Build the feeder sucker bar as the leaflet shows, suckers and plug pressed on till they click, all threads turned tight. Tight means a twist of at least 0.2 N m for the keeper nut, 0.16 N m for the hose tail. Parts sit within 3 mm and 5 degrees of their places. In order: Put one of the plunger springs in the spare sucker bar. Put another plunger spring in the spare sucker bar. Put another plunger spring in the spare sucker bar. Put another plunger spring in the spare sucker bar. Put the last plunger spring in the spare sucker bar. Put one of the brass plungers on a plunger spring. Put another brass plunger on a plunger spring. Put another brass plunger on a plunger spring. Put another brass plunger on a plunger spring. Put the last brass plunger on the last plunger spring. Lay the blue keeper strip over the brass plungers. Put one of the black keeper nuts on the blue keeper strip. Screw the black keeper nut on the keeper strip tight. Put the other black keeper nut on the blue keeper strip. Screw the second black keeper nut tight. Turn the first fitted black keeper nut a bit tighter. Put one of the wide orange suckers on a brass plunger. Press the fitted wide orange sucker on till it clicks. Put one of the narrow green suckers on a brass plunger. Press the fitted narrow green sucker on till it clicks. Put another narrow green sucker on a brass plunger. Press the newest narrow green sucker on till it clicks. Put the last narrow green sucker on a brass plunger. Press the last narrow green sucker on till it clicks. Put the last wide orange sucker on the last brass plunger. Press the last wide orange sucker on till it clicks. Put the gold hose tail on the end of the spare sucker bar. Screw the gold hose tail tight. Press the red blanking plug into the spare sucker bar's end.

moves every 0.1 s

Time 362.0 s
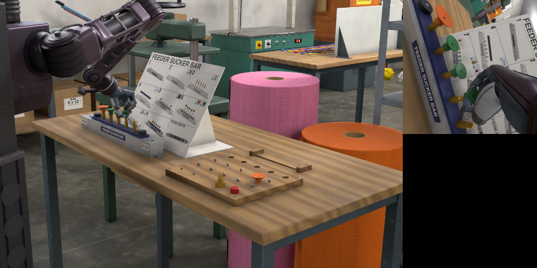C515 R440612714534594491542494591005t515525591i516548592m505537556r492535549l482534545e460526673

hold
hold
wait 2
R498500498500500501500
R498500497
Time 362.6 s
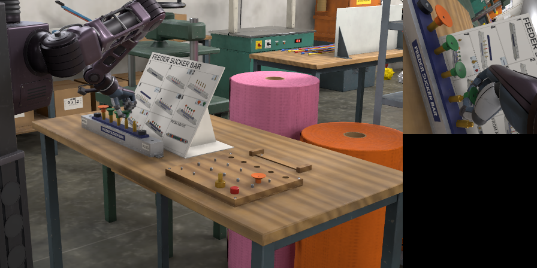C515 R440612714534594491542494591005t515525591i516548592m505537556r492535549l482534545e461526673

R499501498
R500502499
R500502500
R500502500
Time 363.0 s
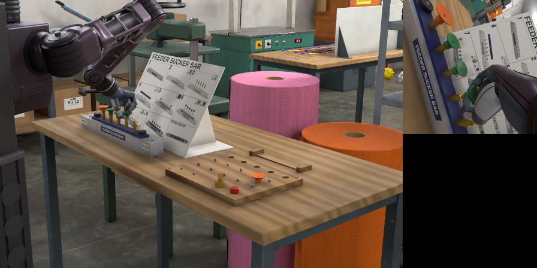C515 R440613714533594491542494591005t515525591i516548592m505537556r492535549l482534545e461527673

R500502500
R501501500
R500501500
R499501500
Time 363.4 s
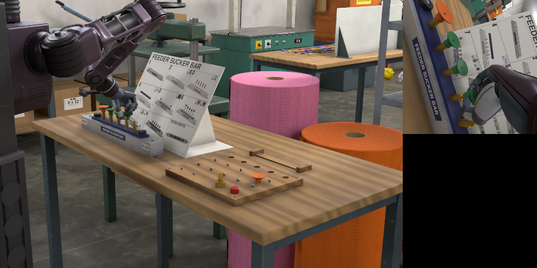C515 R441614714533594491542494591005t515525591i516548592m505537556r492535549l482534545e461528673

R499502500
R499502500
R498503500
R498503500
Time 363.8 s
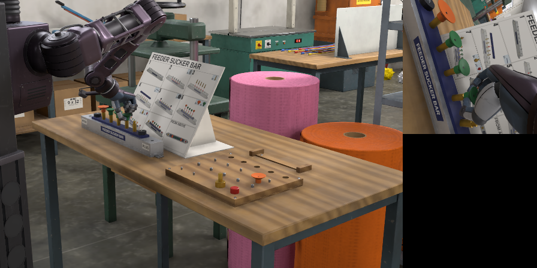C515 R441615714533594491542494591005t515525591i516548592m505537556r492535549l482534545e461528673

hold
R499500500t501505498i500495497
Ri500494497
Ri501494497m500500499r500500499
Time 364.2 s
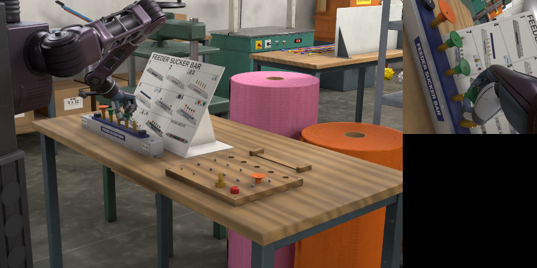C515 R441615714533594491542494591005t515525591i515548592m505537555r492535549l482534545e461529674

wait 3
Rt501504499i501495498
Rt500502499i500498499
Rt500499500i500501500
Rt500497500i500503500
